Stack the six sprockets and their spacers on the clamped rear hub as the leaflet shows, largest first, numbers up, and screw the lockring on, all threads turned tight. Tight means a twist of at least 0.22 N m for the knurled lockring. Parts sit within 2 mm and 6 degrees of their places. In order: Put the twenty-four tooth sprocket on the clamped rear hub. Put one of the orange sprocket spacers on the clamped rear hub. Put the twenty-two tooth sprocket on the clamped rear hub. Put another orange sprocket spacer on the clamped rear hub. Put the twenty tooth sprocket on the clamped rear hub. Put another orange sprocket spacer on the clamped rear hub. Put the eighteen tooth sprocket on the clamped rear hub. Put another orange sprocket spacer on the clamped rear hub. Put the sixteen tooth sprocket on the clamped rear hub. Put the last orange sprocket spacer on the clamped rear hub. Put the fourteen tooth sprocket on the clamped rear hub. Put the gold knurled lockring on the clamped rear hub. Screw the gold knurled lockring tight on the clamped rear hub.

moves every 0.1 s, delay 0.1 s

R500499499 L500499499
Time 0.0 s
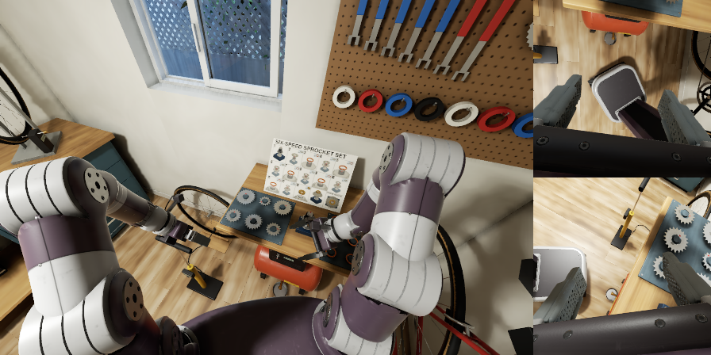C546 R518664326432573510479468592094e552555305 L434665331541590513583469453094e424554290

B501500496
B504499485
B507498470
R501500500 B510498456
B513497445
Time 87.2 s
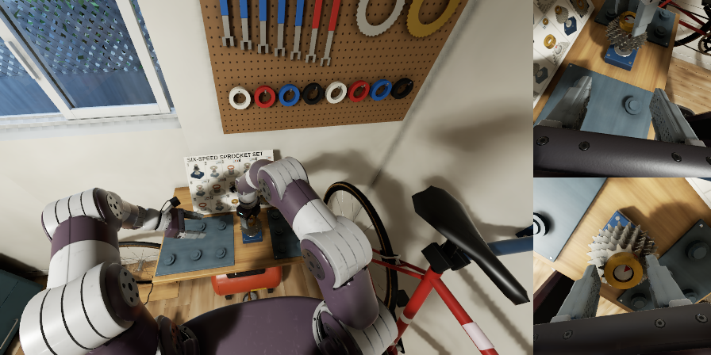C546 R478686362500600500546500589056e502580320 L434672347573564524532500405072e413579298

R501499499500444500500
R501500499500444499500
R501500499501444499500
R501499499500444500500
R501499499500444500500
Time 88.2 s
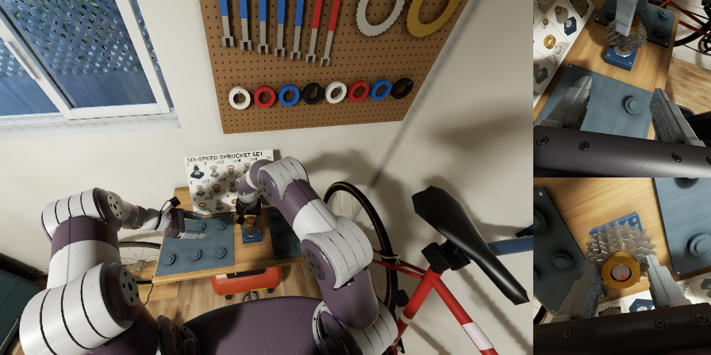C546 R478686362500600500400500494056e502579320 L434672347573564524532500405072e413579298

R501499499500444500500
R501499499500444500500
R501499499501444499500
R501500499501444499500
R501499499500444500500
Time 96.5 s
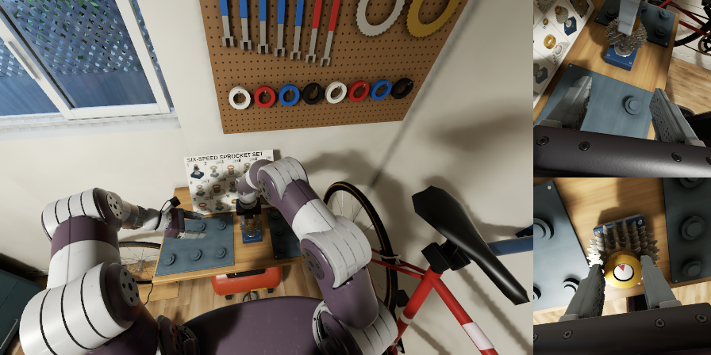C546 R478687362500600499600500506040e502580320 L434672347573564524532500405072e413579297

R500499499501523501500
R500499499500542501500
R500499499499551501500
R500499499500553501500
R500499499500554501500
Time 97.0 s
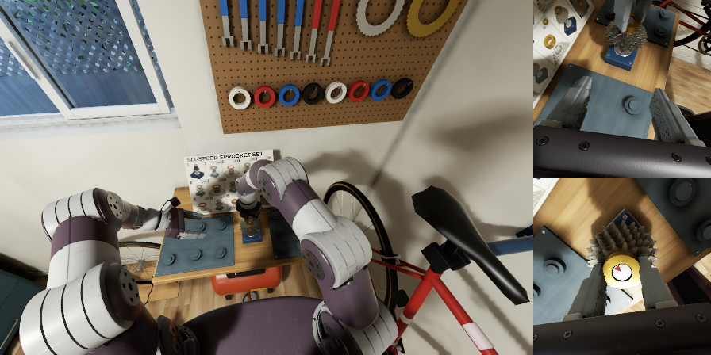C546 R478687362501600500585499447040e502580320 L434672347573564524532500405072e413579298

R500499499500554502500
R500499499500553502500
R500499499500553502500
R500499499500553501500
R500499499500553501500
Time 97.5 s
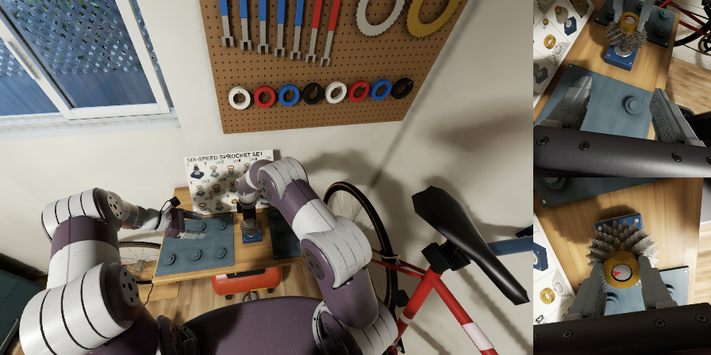C546 R478687362501600500501500400040e502580320 L434672347573564524532500405072e413579297

R500499499500553501500
R500499498500553502500
R500499498500553502500
R500499498500553501500
R500499498500553501500
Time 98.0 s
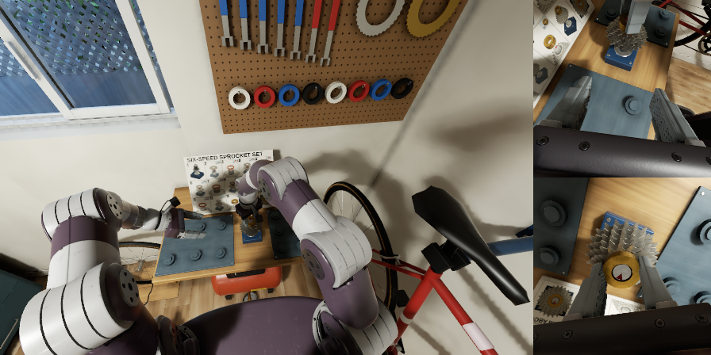C546 R478687362501600500417501445040e502580320 L434672347573564524532500405072e413579297

R500499498500553501500
R500499498500553502500
R500499498500553502500
R499499498500553502500
R499499498500553502500
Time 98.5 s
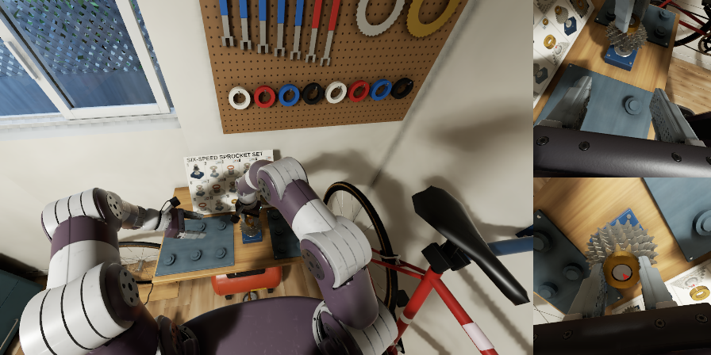C546 R478687362501600500408501540040e502580320 L434672347573564524532500405072e413579297

R499499498500553502500
R499499498500551503500
R499499498500543502500
R499499498501534502500
R499499499501530501500
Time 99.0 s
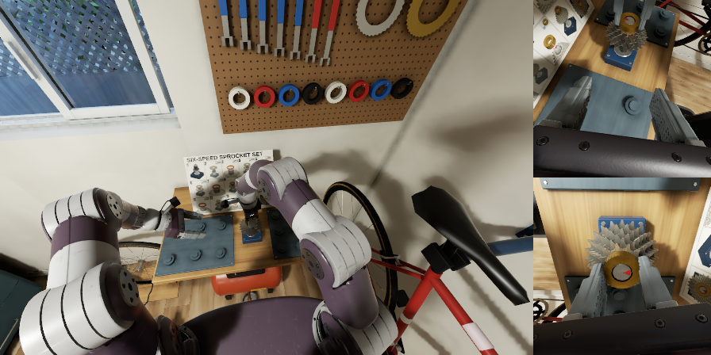C546 R478687362501600500474501597040e502580320 L434672347573564524532500405072e413579297

R499499499500529501500
R499499499500529501500
R499499499500529501500
R499499499500529501500
R499499499500528501500
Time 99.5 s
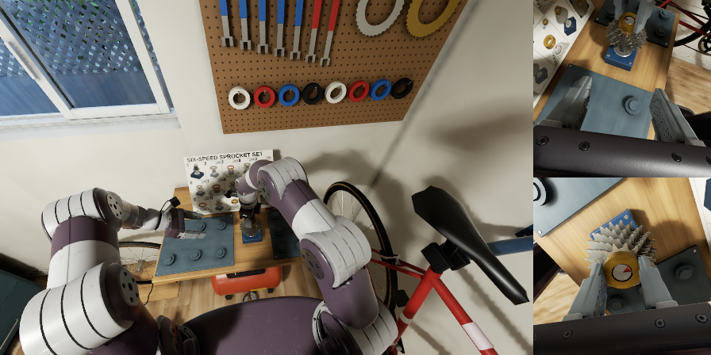C546 R478687362501600500528500596040e502580320 L434672347573564524532500405072e413579298

R499499499500521501500
R499499499501514501500
R500499499500498500500
hold
hold
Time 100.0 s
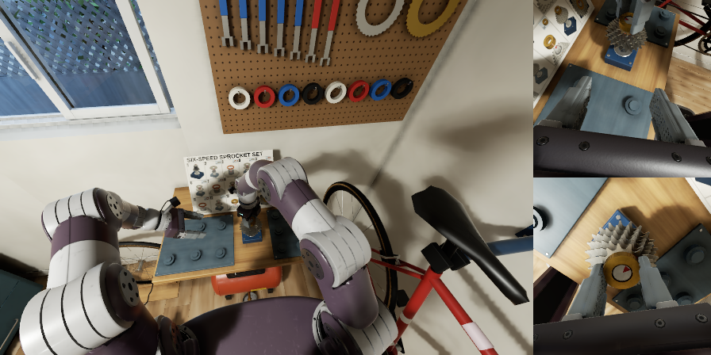C546 R478687362501600500547500588041e502580320 L434672347573564524532500405072e413579298

hold
hold
R501499499500498500535
hold
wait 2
R501498499
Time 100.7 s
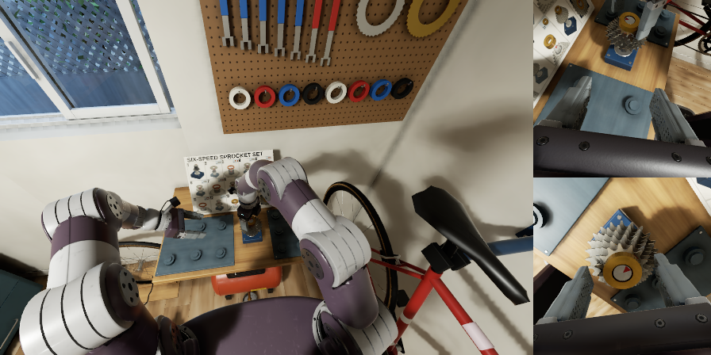C546 R478687362501600499546500589075e502580320 L434672347573564524532500405072e413579298

R501490499
R503480499
R511474499
R522472498
R534477498
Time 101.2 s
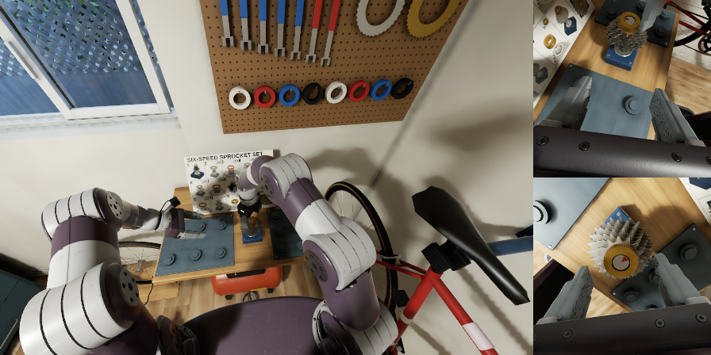C546 R480680362501600500546500589075e504575318 L434672347573564524532500405072e413579297

R543483499
R546487499
R543489499
R534492498
R523494498
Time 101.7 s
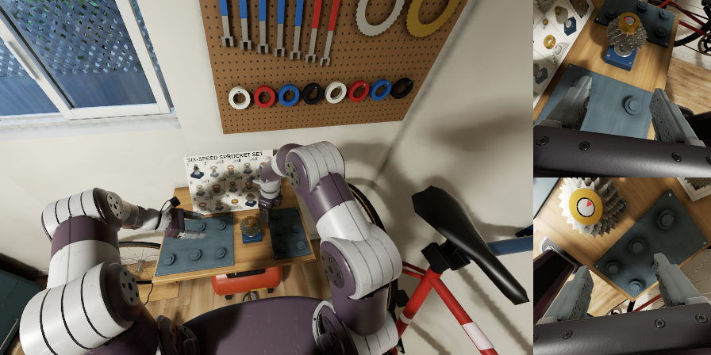C546 R500671361500600500546500589075e517565315 L434672347573564524532500405072e413579298

R512496499
hold
hold
R501500499
hold
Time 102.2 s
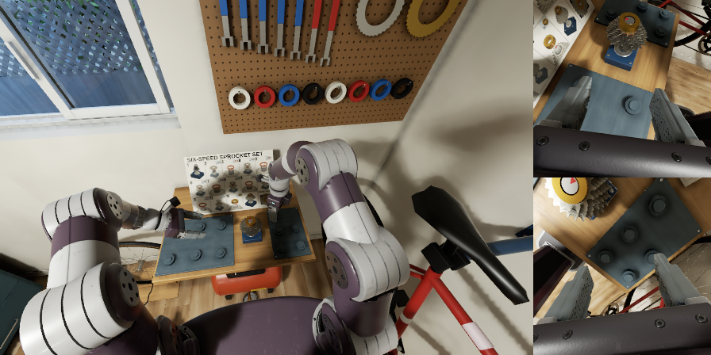C546 R506669361501600499546500589075e520564314 L434672347573564524532500405072e413579298

hold
hold
hold
hold
hold
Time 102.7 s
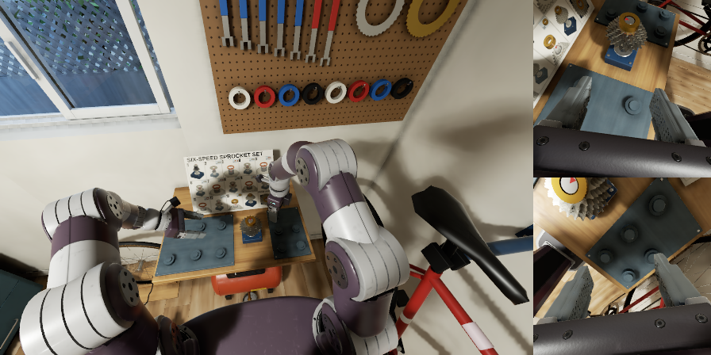C546 R506670361501600499546500589075e520564314 L434672347573564524532500405072e413579298

hold
hold
hold
hold
hold
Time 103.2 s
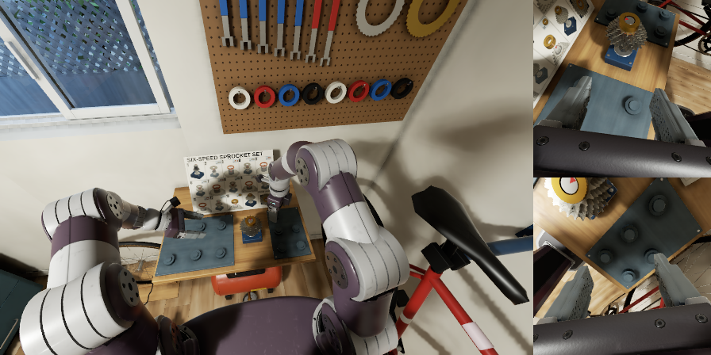C546 R506670361501600499546500589075e520564314 L434672347573564524532500405072e413579298

done
